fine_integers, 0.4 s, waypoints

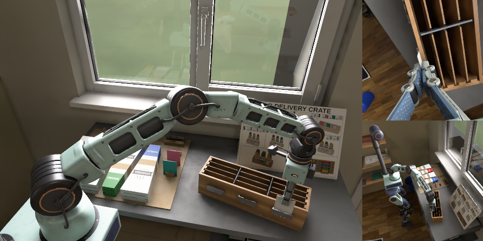R 321 -595 133, 0 0 -100, 96 -26 0, 2. Base. Camera -342 -384 846, 82 18 -55, 21 -98 -1
32083,-59474,13296,24973,19052,-1,157,0,0,0

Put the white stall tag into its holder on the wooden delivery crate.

32081,-59477,13268,24976,19049,-10,1658,-17,-24,-2
